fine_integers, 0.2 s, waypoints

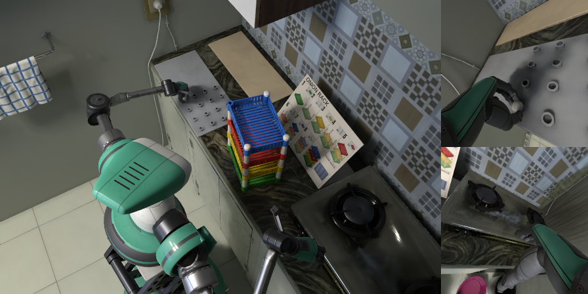R 341 -428 1143, 0 1 -100, 86 -51 0, 96, tips 15 -12 123, 21 106 124, 4 106 125, -13 107 122, -28 104 102. L 497 548 881, 1 1 -100, -81 -59 -1, 17, tips 16 -31 123, 23 -65 125, 6 -63 125, -10 -40 63, -21 -39 57. Base. Camera -108 -619 2438, 31 44 -84, 80 -60 -1
34076,-42828,114273,-27253,-15551,-124,9600,1495,-1205,12306,2111,10566,12424,395,10634,12532,-1254,10669,12162,-2814,10437,10222,49724,54821,88112,-27890,14255,-79,1739,1604,-3119,12336,2332,-6460,12484,589,-6256,12473,-1013,-4023,6349,-2102,-3905,5720,0,0,0

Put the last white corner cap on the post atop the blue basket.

34079,-42851,114263,-27253,-15551,-124,9600,1492,-1200,12307,2112,10562,12425,393,10631,12533,-1256,10666,12164,-2815,10434,10224,49734,54823,88280,-27889,14255,-80,239,1588,-4252,12062,2241,-5834,12333,551,-5439,12138,-1014,-4023,6049,-2046,-4005,5512,-8,0,0
